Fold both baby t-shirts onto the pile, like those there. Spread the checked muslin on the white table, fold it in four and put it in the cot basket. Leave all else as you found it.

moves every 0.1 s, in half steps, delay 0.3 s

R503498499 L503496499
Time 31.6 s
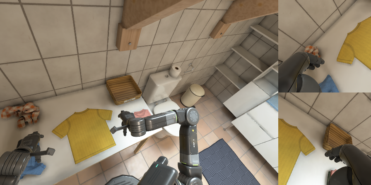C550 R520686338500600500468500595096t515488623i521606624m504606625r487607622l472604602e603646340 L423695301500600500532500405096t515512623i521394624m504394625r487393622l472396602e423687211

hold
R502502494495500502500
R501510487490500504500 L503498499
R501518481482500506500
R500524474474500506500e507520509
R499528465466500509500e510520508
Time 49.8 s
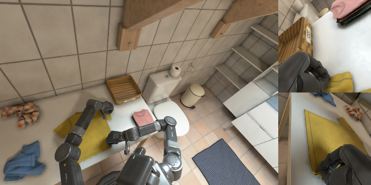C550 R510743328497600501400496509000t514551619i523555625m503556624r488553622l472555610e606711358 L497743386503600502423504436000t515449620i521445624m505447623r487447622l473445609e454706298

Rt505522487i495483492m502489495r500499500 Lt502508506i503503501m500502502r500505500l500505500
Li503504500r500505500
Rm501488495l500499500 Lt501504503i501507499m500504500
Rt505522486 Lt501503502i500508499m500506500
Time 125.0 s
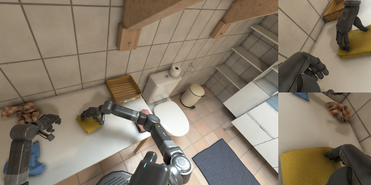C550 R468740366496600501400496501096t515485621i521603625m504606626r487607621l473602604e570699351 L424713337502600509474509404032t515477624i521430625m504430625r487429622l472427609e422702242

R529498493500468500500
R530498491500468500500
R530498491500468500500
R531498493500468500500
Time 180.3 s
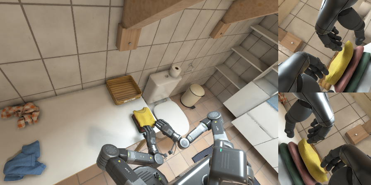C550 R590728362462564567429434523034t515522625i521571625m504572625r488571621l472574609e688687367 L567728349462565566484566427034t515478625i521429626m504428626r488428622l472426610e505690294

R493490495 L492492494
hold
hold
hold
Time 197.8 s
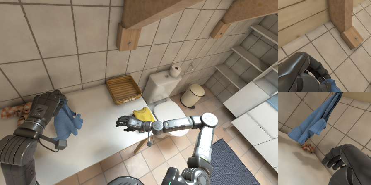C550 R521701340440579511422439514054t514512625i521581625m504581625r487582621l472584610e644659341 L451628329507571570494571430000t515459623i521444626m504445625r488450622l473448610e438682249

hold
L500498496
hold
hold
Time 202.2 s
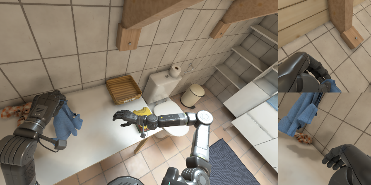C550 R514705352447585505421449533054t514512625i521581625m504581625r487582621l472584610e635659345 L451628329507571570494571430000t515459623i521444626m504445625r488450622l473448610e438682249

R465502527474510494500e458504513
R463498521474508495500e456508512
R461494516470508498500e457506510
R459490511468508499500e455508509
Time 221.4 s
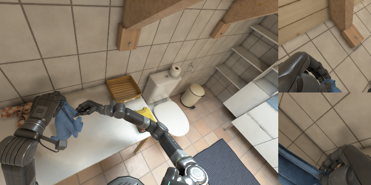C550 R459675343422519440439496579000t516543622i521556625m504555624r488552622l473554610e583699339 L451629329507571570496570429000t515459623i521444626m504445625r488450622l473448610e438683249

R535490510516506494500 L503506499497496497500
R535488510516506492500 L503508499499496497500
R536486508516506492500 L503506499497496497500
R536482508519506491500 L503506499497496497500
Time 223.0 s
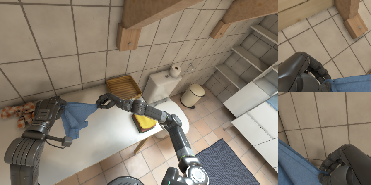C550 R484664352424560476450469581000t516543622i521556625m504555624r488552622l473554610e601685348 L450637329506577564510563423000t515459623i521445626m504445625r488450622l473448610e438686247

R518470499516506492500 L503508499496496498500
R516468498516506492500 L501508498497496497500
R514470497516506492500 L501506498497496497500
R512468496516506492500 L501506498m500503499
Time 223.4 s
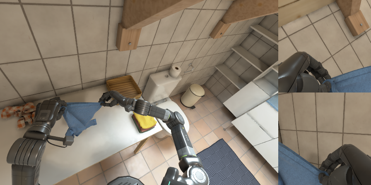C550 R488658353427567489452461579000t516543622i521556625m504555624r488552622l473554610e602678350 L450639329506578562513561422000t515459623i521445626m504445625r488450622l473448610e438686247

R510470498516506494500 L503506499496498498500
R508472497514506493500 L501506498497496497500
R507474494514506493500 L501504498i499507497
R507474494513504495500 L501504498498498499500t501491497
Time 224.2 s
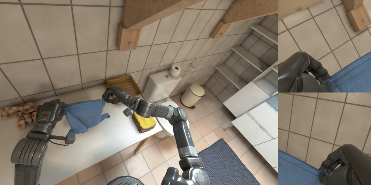C550 R492647353434575510454450573000t516543622i521557625m504555624r488552622l473554610e600666350 L450643329507580560519558420000t515459623i521445625m504446625r488450622l473448610e438687246

hold
hold
hold
hold
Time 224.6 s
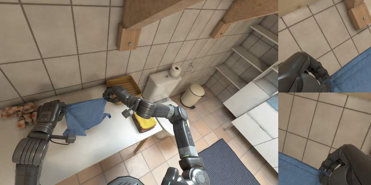C550 R492644353437576516454447571000t516543622i521557625m504555624r488552622l473554610e598662350 L450644329506581559520556420000t515459623i520444625m504445625r488450622l473448610e438687246

R503498497502500501500
L505496498
R503498499
hold
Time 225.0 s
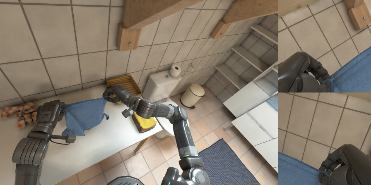C550 R492644353437576516454447571000t516543622i521557625m504555624r488552622l473554610e598662350 L450644329506581559520556420000t515459623i520444625m504445625r488450622l473448610e438687246

hold
hold
hold
hold
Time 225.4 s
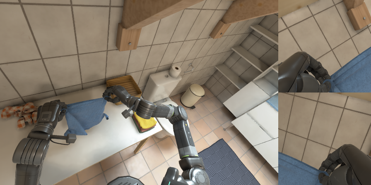C550 R492644353437576516454447571000t516543622i521557625m504555624r488552622l473554610e598662350 L450644329506581559520556420000t515459623i520444625m504445625r488450622l473448610e438687246

hold
hold
hold
hold
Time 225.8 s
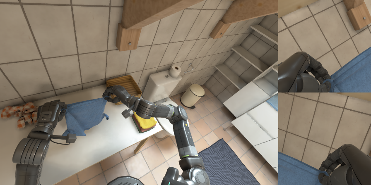C550 R492644353437576516454447571000t516543622i521557625m504555624r488552622l473554610e598662350 L450644329506581559520556420000t515459623i520444625m504445625r488450622l473448610e438687246

hold
hold
hold
hold
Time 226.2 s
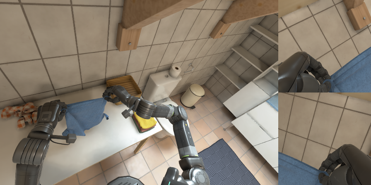C550 R492644353437576516454447571000t516543622i521557625m504555624r488552622l473554610e598662350 L450644329506581559520556420000t515459623i520444625m504445625r488450622l473448610e438687246

hold
hold
hold
hold
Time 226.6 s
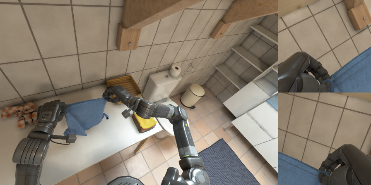C550 R492644353437576516454447571000t516543622i521557625m504555624r488552622l473554610e598662350 L450644329506581559520556420000t515459623i520444625m504445625r488450622l473448610e438687246

hold
hold
hold
hold
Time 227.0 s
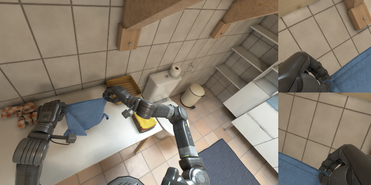C550 R492644353437576516454447571000t516543622i521557625m504555624r488552622l473554610e598662350 L450644329506581559520556420000t515459623i520444625m504445625r488450622l473448610e438687246

hold
hold
hold
hold
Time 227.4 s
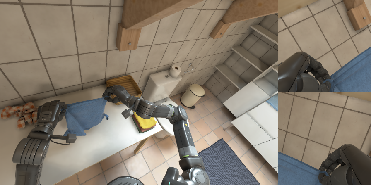C550 R492644353437576516454447571000t516543622i521557625m504555624r488552622l473554610e598662350 L450644329506581559520556420000t515459623i520444625m504445625r488450622l473448610e438687246

hold
hold
hold
hold
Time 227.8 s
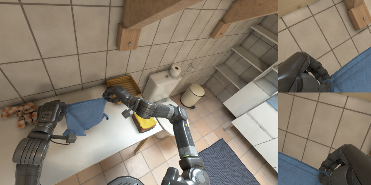C550 R492644353437576516454447571000t516543622i521557625m504555624r488552622l473554610e598662350 L450644329506581559520556420000t515459623i520444625m504445625r488450622l473448610e438687246

hold
hold
R503498497498498499500 L503498497499504502500
R504498495497498497500 L504500495498508504500
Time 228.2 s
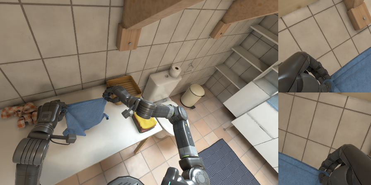C550 R492644353437576516454447571000t516543622i521557625m504555624r488552622l473554610e598662350 L450644329506581559520556420000t515459623i520444625m504445625r488450622l473448610e438687246

R506500496496498494500 L502500494500512506500
R506500496496498494500 L502500494500514506500
R504500495496498494500 L503500493500516506500
R505500493496496494500 L503500493499516508500
R506502492496496494500 L503502493498516510500
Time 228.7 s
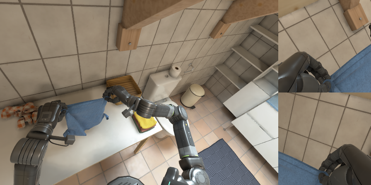C550 R493644352439578514452449571000t516543622i521557625m504555624r488552622l473554610e598662350 L450644328507581558515556419000t515459623i520444625m504445625r488450622l473448610e438687246

R507500494494496493500 L506502492498518510500
R507500494495496491500 L506502492498520510500
R507500494495496491500 L504502491498520510500
R508502492495498491500 L504502491498520510500
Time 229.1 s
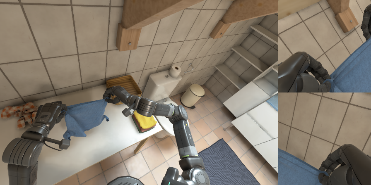C550 R493645351442581510448453572000t516543622i521557625m504555624r488552622l473554610e598661350 L451645327509582556502556417000t515459623i520444625m504445625r488450622l473448610e437687245

R508502492495498491500e503486499 L504500491498522510500
R507502494493496491500 L504500491497522512500e502496510
R507502494493496491500 L506502492497522512500
R507504494493496491500 L505504493497522512500
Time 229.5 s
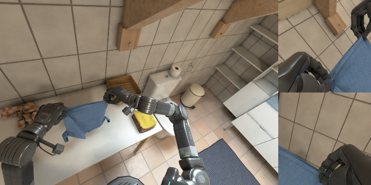C550 R494646350447584506444460572000t516543622i521557625m504555624r488552622l473554610e597659350 L451646325511584553487554417000t515459623i520444625m504446625r488450622l473448610e437687244

R507502494495496491500 L504502491497522512500
R508502492495496491500 L504502491498522510500
R506500492495496491500 L506502492498522510500
R506500492495496491500 L506502492498522510500
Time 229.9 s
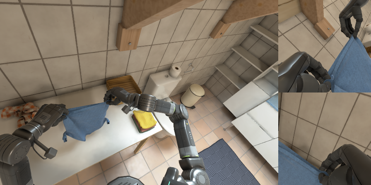C550 R495647348453588500439467572000t516543622i521557625m504555624r488552622l473554610e597657350 L452647324512586550469551420000t515459623i520444625m504446625r488450622l473448610e437686246

R507502494494496493500 L506502492497520512500
R507502494494496493500 L506502492498520510500
R507502494495496491500 L506502492498520510500
R505502493495496491500 L503502493498518510500
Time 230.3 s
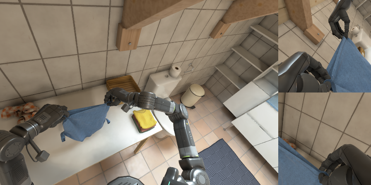C550 R496648347459591496435474572000t516543622i521556625m504555624r488552622l473554610e596655349 L452648322514587547453547425000t515459623i520444625m504446625r488450622l473448610e437684247

R505502493494498493500 L503500493498516510500
R505502493496498494500 L505500493497516507500
R506500496496498494500 L507500494498514506500
R506500496496498494500 L504500495498512506500
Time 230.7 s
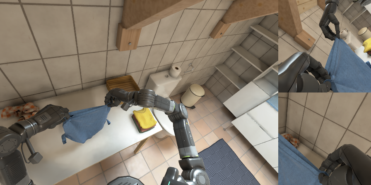C550 R497649346464593491432481571000t516543622i521556625m504555624r488552622l473554610e595654349 L452649320513589543440542432000t515459623i520444625m504446625r488450622l473448610e437682248

R504500495497498497500 L504500495500510506500
L503498497500506504500
hold
hold
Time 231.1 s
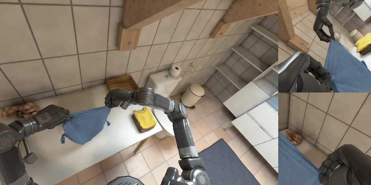C550 R498650345468594487430486570000t516543622i521556625m504555624r488552622l473554610e594654349 L453650319514590541431538438000t515459623i520444625m504446625r488450622l473448610e438680249

hold
hold
hold
hold
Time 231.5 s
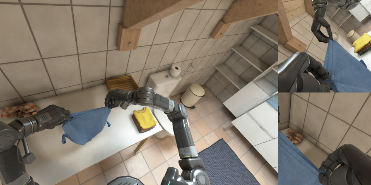C550 R498650344469594487430487570000t516543622i521556625m504555624r488552622l473554610e593654349 L453650319513591540429537440000t515459623i520444625m504446625r488450622l473448610e438680250

hold
hold
hold
hold
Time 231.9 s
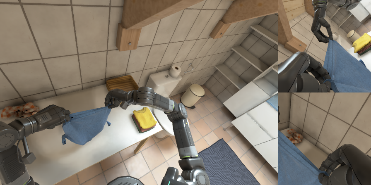C550 R498650344469594487430487570000t516543622i521556625m504555624r488552622l473554610e593654349 L453650319513591540429537440000t515459623i520444625m504446625r488450622l473448610e438680250

hold
hold
hold
hold
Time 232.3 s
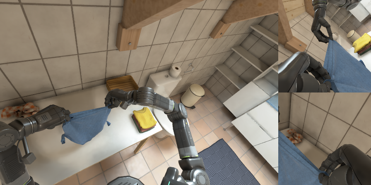C550 R498650344469594487430487570000t516543622i521556625m504555624r488552622l473554610e593654349 L453650319513591540429537440000t515459623i520444625m504446625r488450622l473448610e438680250

hold
hold
hold
hold
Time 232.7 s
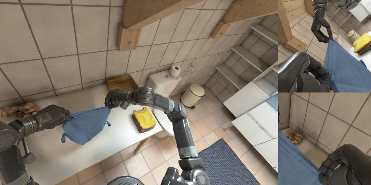C550 R498650344469594487430487570000t516543622i521556625m504555624r488552622l473554610e593654349 L453650319513591540429537440000t515459623i520444625m504446625r488450622l473448610e438680250

hold
R505498498 L504498495 B501500500
R507498494 L507498494 B503500500
R508498490 L508498490 B505500500
R511498489 L509498489 B507501500
R513498486 L513498484 B509501500
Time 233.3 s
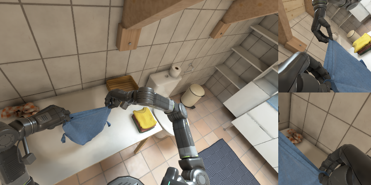C550 R498650344469594487430486570000t516543622i521556625m504555624r488552622l473554610e593654349 L453650319513591540429537440000t515459623i520444625m504446625r488450622l473448610e437680250

R515498480 L515498480 B511501500
R516498477 L516498477 B512501500
R521496476 L519496475 B514501500
R520496474 L520496474 B515501500
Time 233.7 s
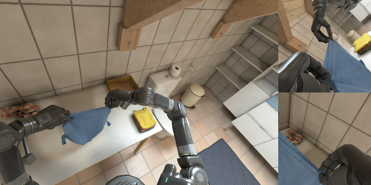C550 R498650344469594487430487570000t516543622i521556625m504555624r488552622l473554610e593654351 L453650319513591540429537440000t515459623i520444625m504446625r488450622l473448610e436681251

R521498472 L520498474 B516501500
R521500472 L521498472 B516501500
R523498471 L521496470 B517501500
R522496473 L522498473 B516501500
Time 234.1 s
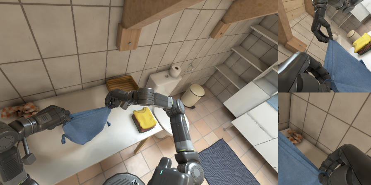C550 R498650344469594487430486570000t516543622i521556625m504555624r488552622l473554610e591654356 L453650319513591540429537440000t515459623i520444625m504446625r488450622l473448610e432682253

R520496474 L520498474 B516501500
R520498474e509492499 L520498474 B515501500
R519498475 L519496475 B514501500
R517498479 L518498477 B512501500
